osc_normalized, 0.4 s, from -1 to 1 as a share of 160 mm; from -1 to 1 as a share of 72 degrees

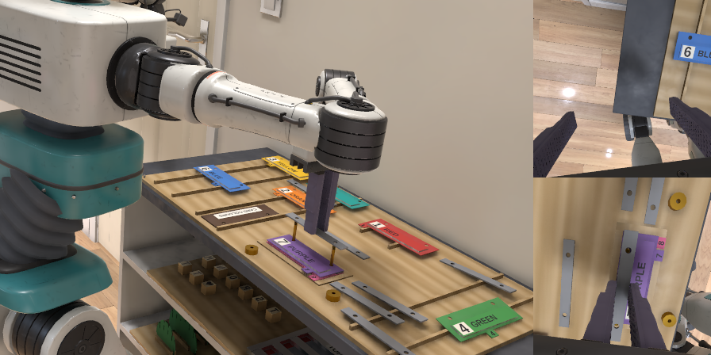R 314 -377 875, 0 0 -100, -96 28 0, 17. L 410 180 953, 0 0 -100, 0 -100 0, 128. Base. Camera -705 -971 1399, 76 54 -35, 61 -79 11

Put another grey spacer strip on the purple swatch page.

[0.002, 0.007, -0.049, 0.000, 0.000, 0.000, 0.85, 0.000, 0.000, 0.000, 0.000, 0.000, 0.000, -1.00, 0.000, 0.000, 0.000]
